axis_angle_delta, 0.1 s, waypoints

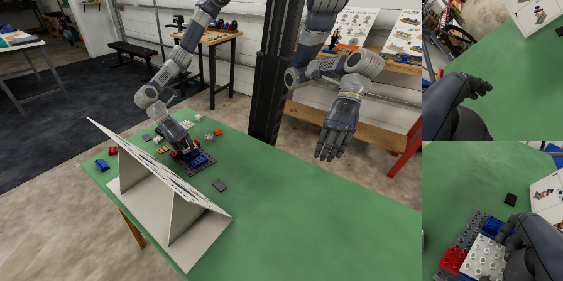R 466 -56 46, -28 4 -96, 17 98 0, 35, tips 16 13 113, 15 81 114, 6 44 64, -10 42 58, -22 41 52. L 288 371 165, 0 0 -100, -99 -11 0, 96, tips 15 12 123, 21 -106 124, 4 -106 125, -13 -107 122, -28 -104 102. Base. Camera 855 416 563, -58 -51 -63, -65 76 -2

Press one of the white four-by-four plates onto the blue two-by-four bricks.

right position: 0.1 -0.1 -1.0; rotation: -0.50 0.19 -0.85 1.0; gripper: 1.9; thumb: 0.1 2.5 -0.7; index: 0.4 -2.4 -0.8; middle: 0.0 0.1 -0.1; ring: 0.0 0.0 0.0; little: 0.0 0.0 0.0
left position: 0.0 0.0 -0.1
base: 0.0 0.0 0.0
